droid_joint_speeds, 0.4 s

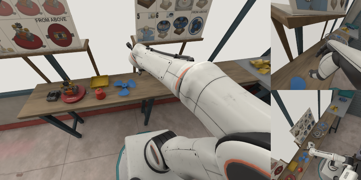R joints -11 -19 128 -59 57 94, 542 -16 914, 36 15 -92, 39 -92 1, 44, tips 21 21 176, 21 112 178, 9 62 105, -14 57 94, -30 55 85. Torso joints 307. Base. Camera 16 144 1369, 63 -10 -77, -16 -99 0

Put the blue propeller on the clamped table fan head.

[-0.78, 0.29, -0.04, -0.42, 0.73, 0.98, 0.68, 0.000, 0.000, 0.000, 0.000, 0.000, 0.000, 0.000, 0.000, 0.000, 0.000, 0.000, 0.000, 0.000, 0.000, 0.000, 0.000, 0.000, 0.000, 0.000]
